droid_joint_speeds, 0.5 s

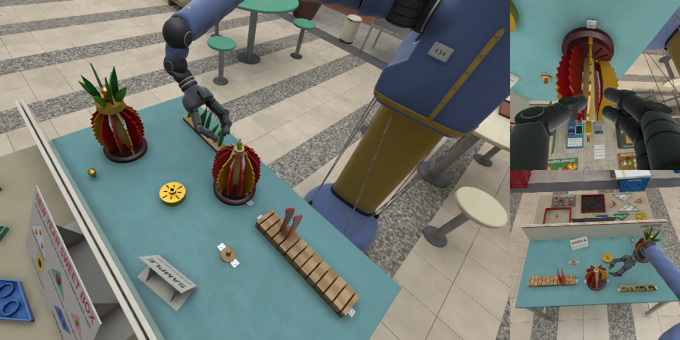R joints 90 66 -106 80 -61 51 -67, 748 -479 210, -5 77 -64, -100 0 8, 23, tips 0 -24 177, 15 22 179, -15 22 178. Torso joints 795. Base. Camera 1217 12 813, -55 -36 -76, -67 74 13

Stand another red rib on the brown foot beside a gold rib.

[0.02, 0.00, -0.01, -0.01, -0.03, 0.01, -0.02, 0.85, 0.000, 0.000, 0.000, 0.000, 0.000, 0.000, 0.000, 0.000, 0.000, 0.000, 0.000, 0.000, 0.000]
